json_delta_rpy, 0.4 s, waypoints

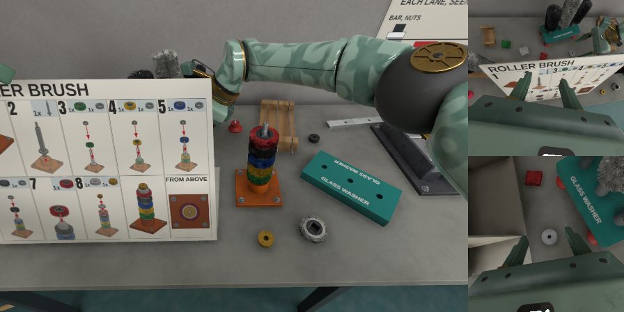R 638 98 73, 0 54 -84, 100 1 0, 73. L 481 317 303, 51 -16 -84, -29 -96 0, 55. Base. Head 0 46. Camera 219 0 417, 70 0 -72, 0 -100 0

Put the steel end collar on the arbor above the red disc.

{"right": {"position": {"x": 0.2, "y": 0.3, "z": -5.1}, "rotation": {"roll": -0.1, "pitch": 0.2, "yaw": 0.1}}, "left": {"position": {"x": -0.1, "y": -0.1, "z": 0.1}, "rotation": {"roll": 0.0, "pitch": -0.1, "yaw": -0.3}}, "base": {"forward": 0.3, "left": 0.9, "turn_left": 0.0}, "head": {"pan": -0.1, "tilt": 0.0}}
